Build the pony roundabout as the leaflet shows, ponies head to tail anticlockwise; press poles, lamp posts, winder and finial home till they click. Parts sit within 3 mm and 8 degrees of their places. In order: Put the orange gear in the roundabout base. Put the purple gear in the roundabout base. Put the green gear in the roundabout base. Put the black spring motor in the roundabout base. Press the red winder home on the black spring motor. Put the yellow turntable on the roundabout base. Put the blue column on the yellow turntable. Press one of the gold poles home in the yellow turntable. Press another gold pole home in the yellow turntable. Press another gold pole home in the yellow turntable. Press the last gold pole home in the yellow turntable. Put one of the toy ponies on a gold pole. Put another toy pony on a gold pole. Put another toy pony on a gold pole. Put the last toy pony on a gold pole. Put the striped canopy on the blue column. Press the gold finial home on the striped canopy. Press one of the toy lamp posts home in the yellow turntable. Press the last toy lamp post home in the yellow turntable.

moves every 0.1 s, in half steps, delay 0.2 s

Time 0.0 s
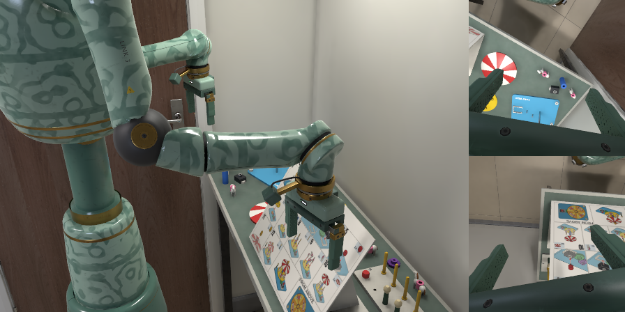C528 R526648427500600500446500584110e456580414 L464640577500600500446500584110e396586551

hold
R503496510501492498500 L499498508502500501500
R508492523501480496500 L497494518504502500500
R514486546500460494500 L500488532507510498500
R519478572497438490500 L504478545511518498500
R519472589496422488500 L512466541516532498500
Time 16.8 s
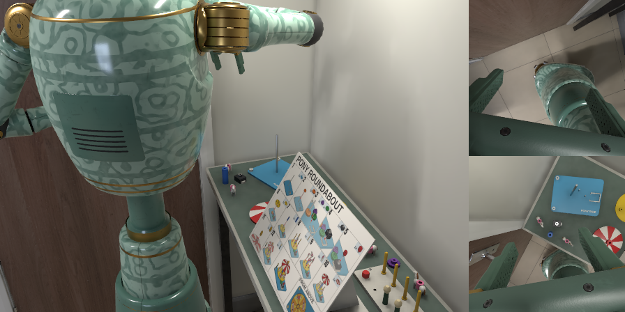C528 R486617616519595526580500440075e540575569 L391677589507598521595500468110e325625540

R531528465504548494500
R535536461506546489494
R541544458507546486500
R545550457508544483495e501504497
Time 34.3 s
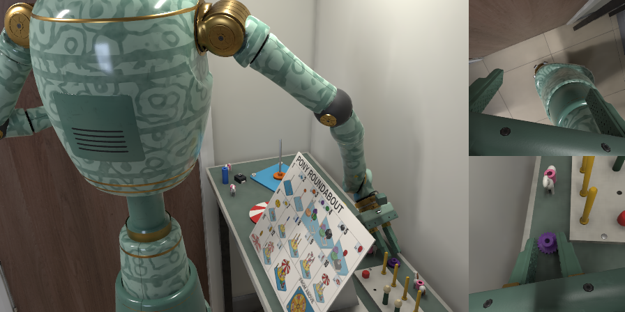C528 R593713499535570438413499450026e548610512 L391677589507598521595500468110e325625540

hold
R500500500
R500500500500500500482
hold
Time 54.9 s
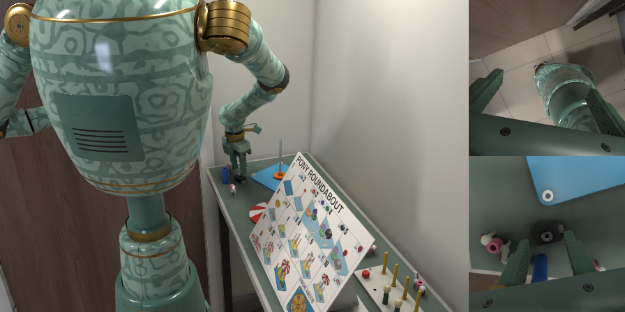C528 R490711616507600505558500418044e516608568 L391677589507598521595500468110e325625540

R501510502
R500504500
hold
hold
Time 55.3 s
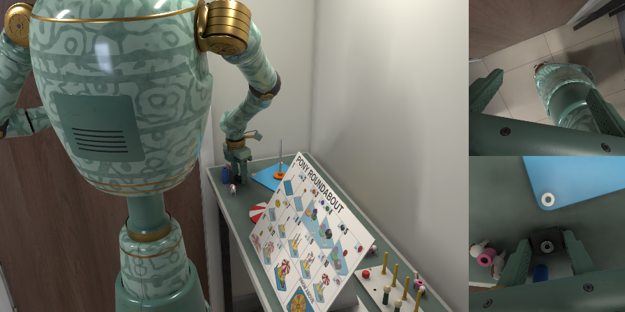C528 R490716616507600505557500418044e511611567 L391677589507598521595500468110e325625540

R502498499500500500479
hold
R500500500
hold
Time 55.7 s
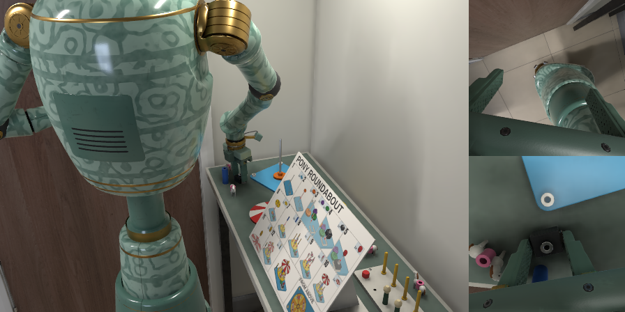C528 R490716616507600505557500418035e511612567 L391677589507598521595500468110e325625540

hold
hold
R499492498
R500480500
R504458498500506500500
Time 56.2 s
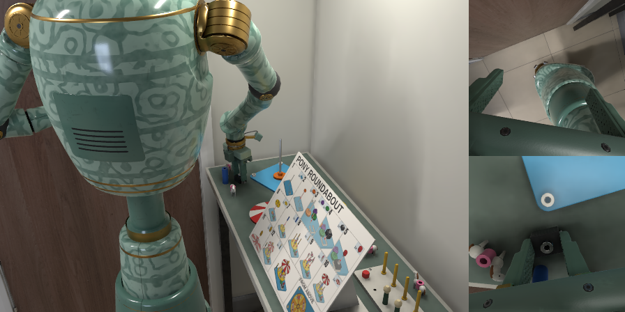C528 R490716616507600505557500418035e511612567 L391677589507598521595500468110e325625540

R509438496500514500500e555458507
R519430494500530500500e560452503
R527432491500544500500e556458498
R530438489498548501500e551462493
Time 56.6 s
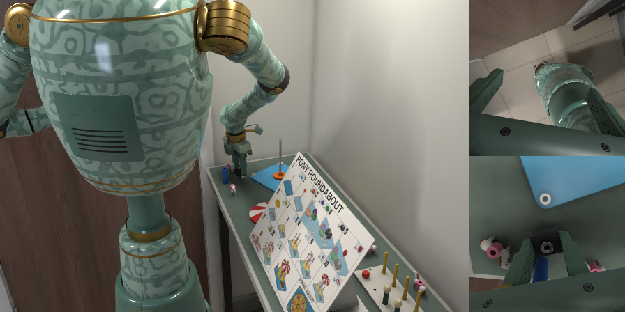C528 R491708616507600505553500415035e519606568 L391677589507598521595500468110e325625540

R531444487498550501500e546466491
R531448487498552501500e541468489
R532452488500552500500e536470489
R532458488500552500500
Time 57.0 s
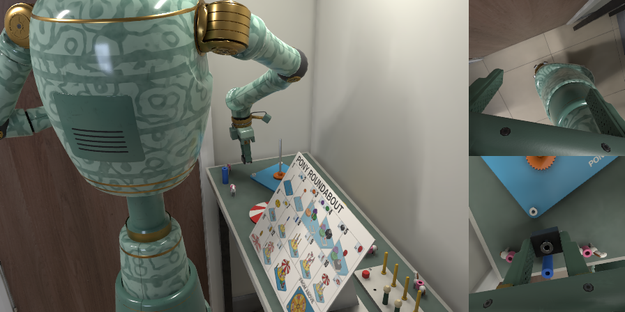C528 R497694614508600502521500402035e531598566 L391677589507598521595500468110e325625540

R531464487500552500500
R530470489500552500500
R530476489498552501500
R529482487498552501500
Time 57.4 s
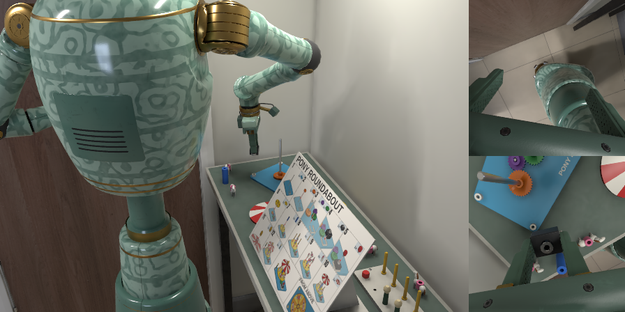C528 R504685611508600499481501402035e539592563 L391677589507598521595500468110e325625540

R529486487499550498500
R532490488499550498500
R530494489500552500500
R529498487500552500500
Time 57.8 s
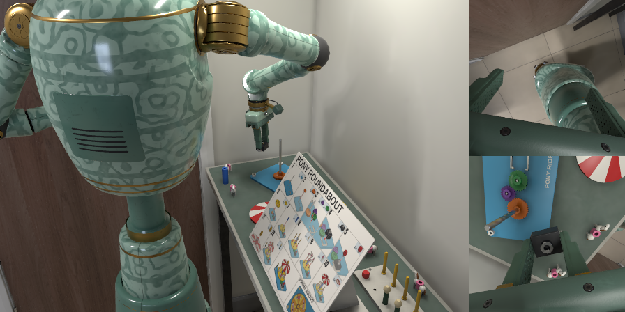C528 R511681608507600495444500417035e543589560 L391677589507598521595500468110e325625540

R529500487500550500500
R532500488500552500500
R530502489500552500500
R529504487500550500500e512492488
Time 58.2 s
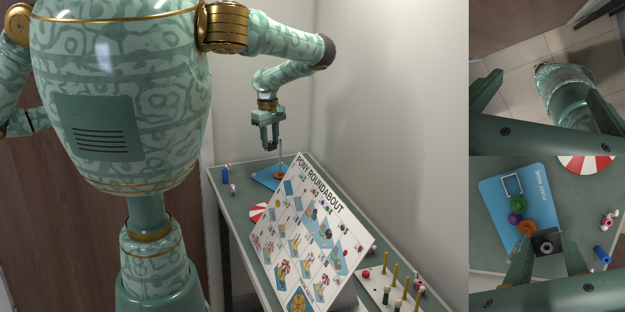C528 R518680606505600493417500445035e547587556 L391677589507598521595500468110e325625540

R529508487500550500500
R530512489500552500500
R529518487500552500500
R530522489502550499500
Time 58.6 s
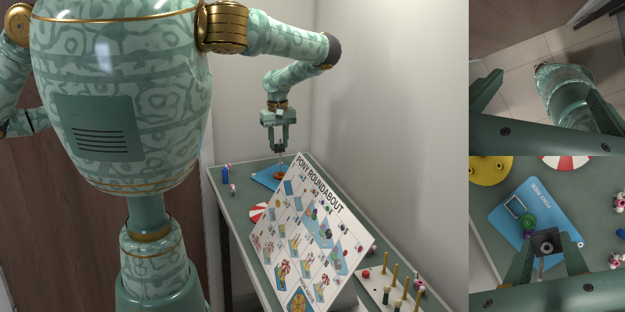C528 R524681603502600491402500482035e550586553 L391677589507598521595500468110e325625540

R530528489502550499500
R528532490500550500500
R528538490500552500500
R528542490502552499500
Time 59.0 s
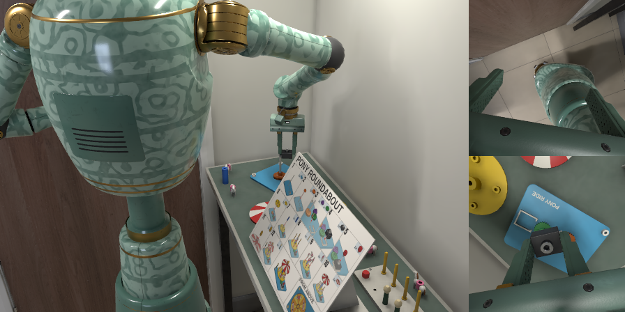C528 R531686601498600492402500521035e551588550 L391677589507598521595500468110e325625540

R528546490502550499500
R528550490500548500500
R528554490500546500500
R521556493502536499500
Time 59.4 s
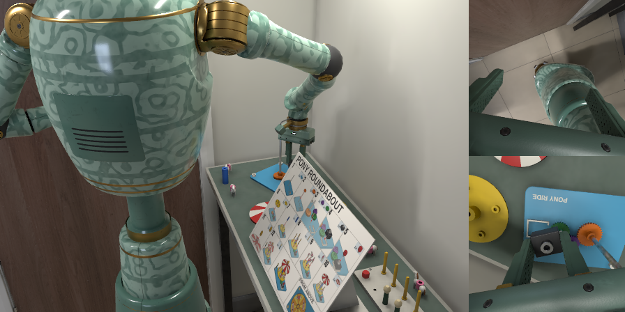C528 R537696599495600493418500557035e549593548 L391677589507598521595500468110e325625540

R514554496502524499500
R506538498
R502518499
R500506500
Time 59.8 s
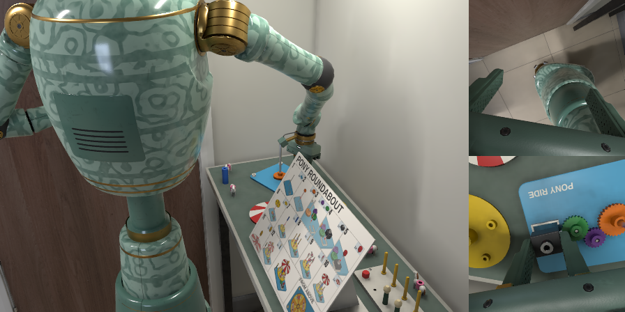C528 R542708597493600494437500578035e543601549 L391677589507598521595500468110e325625540

R500500500500500500500
hold
hold
hold
R500502500
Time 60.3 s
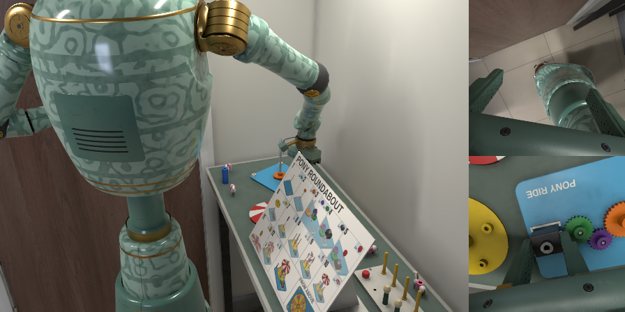C528 R542711597493600495438500578035e542604550 L391677589507598521595500468110e325625540

R500504500
R500506500
R500508500
R498510501
R500508500
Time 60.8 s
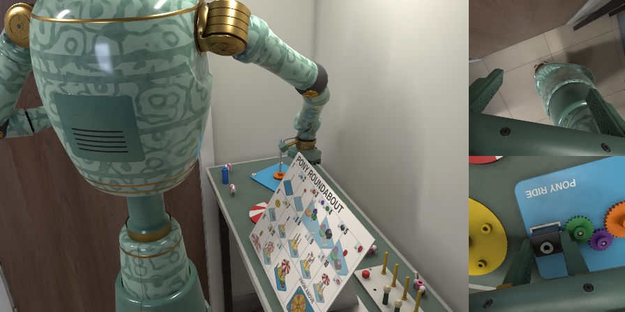C528 R543712597493600495438500578035e541604550 L391677589507598521595500468110e325625540

R500508500
R500506500
hold
R500500500
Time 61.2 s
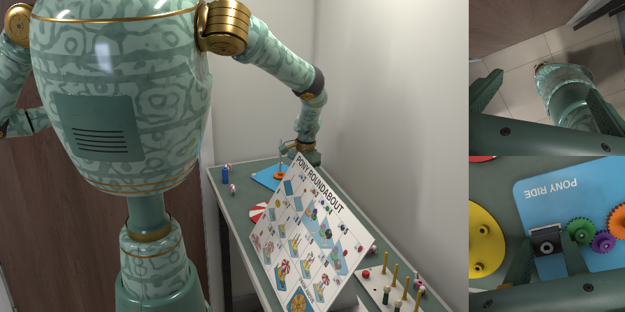C528 R543714597493600495438500578035e538606551 L391677589507598521595500468110e325625540

hold
hold
R500500500500500500510
R500500500500500500506
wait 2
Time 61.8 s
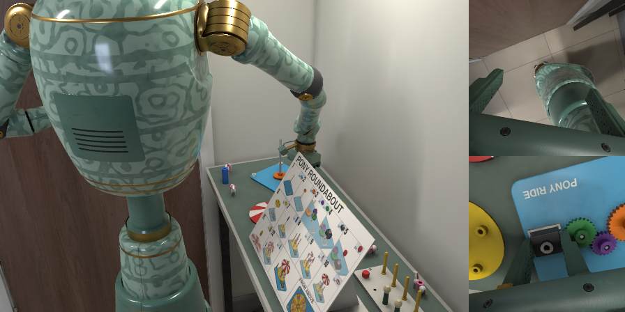C528 R542714597493600495438500578040e538607551 L391677589507598521595500468110e325625540

hold
hold
R502496499
R502490499
R500478500
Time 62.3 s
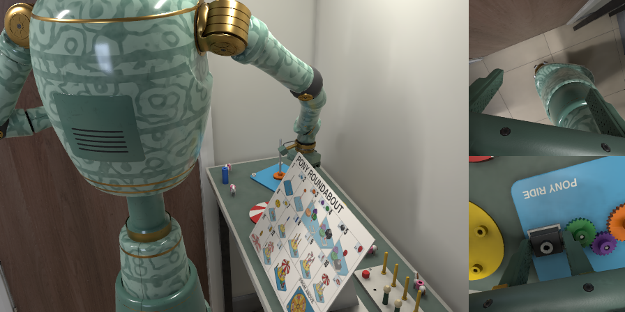C528 R542714597493600495438500578041e538607551 L391677589507598521595500468110e325625540

R500466500e529468496
R503456501
R503452501
R502464499
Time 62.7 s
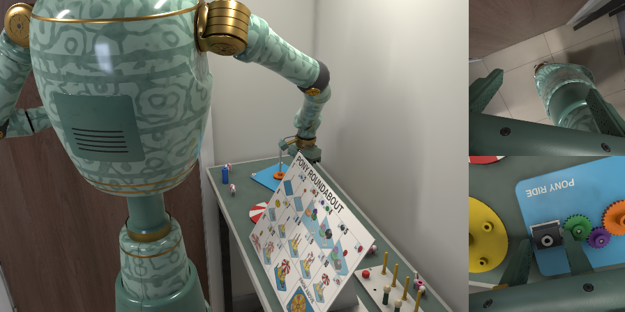C528 R543709597493600495438500578041e542603550 L391677589507598521595500468110e325625540

R500480500
R500490500
R500496500
hold
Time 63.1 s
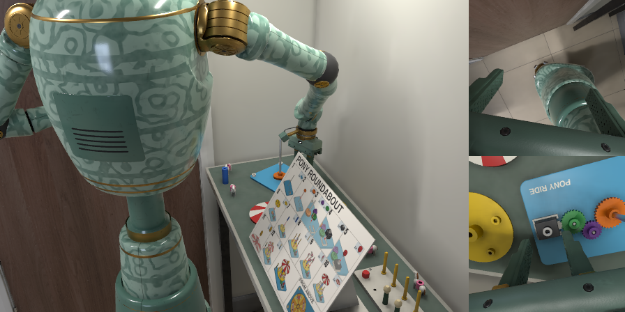C528 R543702598493600495438500578041e547597548 L391677589507598521595500468110e325625540

hold
hold
Re498510490
Re498520479
Re496528476
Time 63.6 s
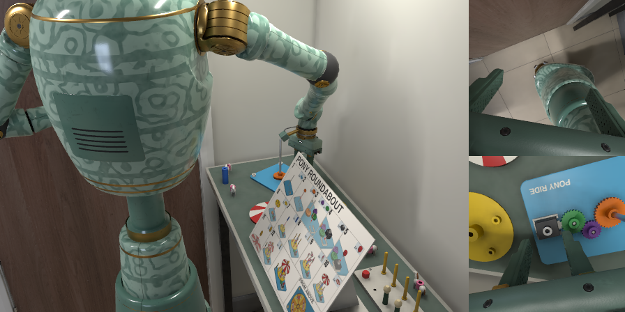C528 R543702598493600495438500578041e547597548 L391677589507598521595500468110e325625540

Re494530476
Re491530478
Re489530479
Re487530480
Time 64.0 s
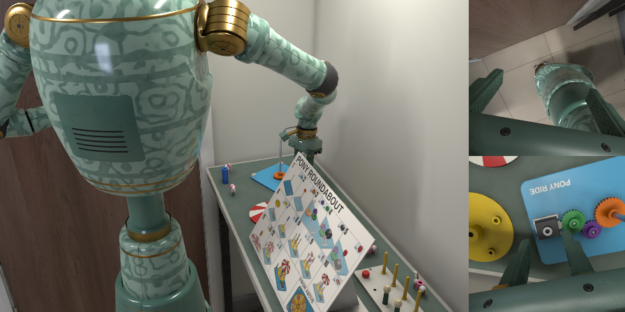C528 R543702598493600495438500578041e546602544 L391677589507598521595500468110e325625540

Re483532481
Re479532483
Re478532483
Re477532486
